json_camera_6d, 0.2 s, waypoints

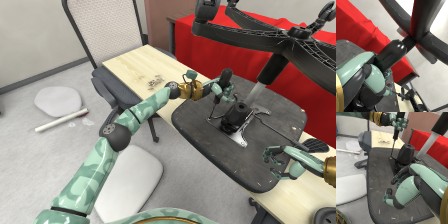R 277 154 390, -51 60 62, -14 -76 63, 5, tips 15 27 90, 15 52 92, 5 36 62. L 214 -58 422, 83 42 -35, -55 58 -60, 0, tips -8 -27 96, 16 -28 61, 4 -26 60. Camera 532, 0 -63 -78
{"right": {"position": [0.277, 0.154, 0.390], "rotation": [-0.850, -0.231, -0.473, -0.143, -0.762, 0.631], "gripper": 0.005, "thumb": [0.015, 0.027, 0.090], "index": [0.015, 0.052, 0.092], "middle": [0.005, 0.036, 0.062]}, "left": {"position": [0.214, -0.058, 0.422], "rotation": [0.049, -0.695, -0.718, -0.550, 0.581, -0.600], "gripper": 0.000, "thumb": [-0.008, -0.027, 0.096], "index": [0.016, -0.028, 0.061], "middle": [0.004, -0.026, 0.060]}}

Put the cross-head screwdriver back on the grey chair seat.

{"right": {"position": [0.277, 0.154, 0.390], "rotation": [-0.850, -0.231, -0.473, -0.143, -0.763, 0.631], "gripper": 0.006, "thumb": [0.015, 0.027, 0.090], "index": [0.015, 0.052, 0.091], "middle": [0.005, 0.036, 0.061]}, "left": {"position": [0.215, -0.065, 0.416], "rotation": [0.047, -0.693, -0.719, -0.539, 0.589, -0.603], "gripper": 0.000, "thumb": [-0.008, -0.027, 0.096], "index": [0.016, -0.029, 0.057], "middle": [0.004, -0.027, 0.052]}}
